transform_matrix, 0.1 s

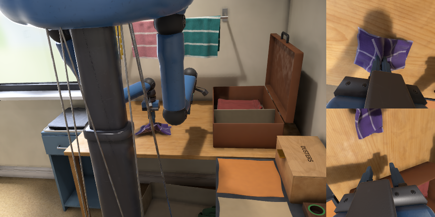R 447 -226 912, 31 11 -95, 95 0 31, 50. L 466 -12 827, 0 0 -100, 3 -100 0, 9. Base. Camera -981 -388 1516, 90 19 -38, 17 -98 -8
right matrix: -0.035 0.951 0.307 0.447 0.994 0.002 0.108 -0.226 0.102 0.309 -0.946 0.912; gripper: 0.050
left matrix: 1.000 0.031 0.001 0.466 0.031 -1.000 0.001 -0.012 0.001 -0.001 -1.000 0.827; gripper: 0.009
base: 0.000 0.000 0.000

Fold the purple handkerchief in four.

right matrix: -0.035 0.951 0.307 0.447 0.994 0.002 0.107 -0.226 0.101 0.309 -0.946 0.912
left matrix: 1.000 0.022 0.008 0.464 0.022 -1.000 -0.003 -0.009 0.008 0.003 -1.000 0.844; gripper: 0.007
